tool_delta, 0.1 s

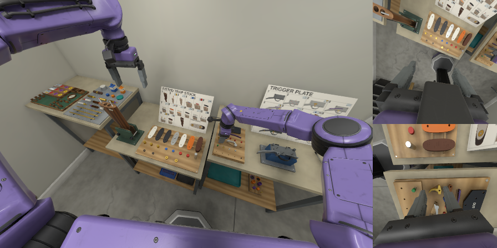R 208 626 419, 0 100 0, 16 0 99, 43. L -215 272 440, 0 100 0, 100 0 -9, 94. Base. Camera 1529, 0 77 64, 100 0 0

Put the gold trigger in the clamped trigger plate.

R500500512 L500500500 B500500500
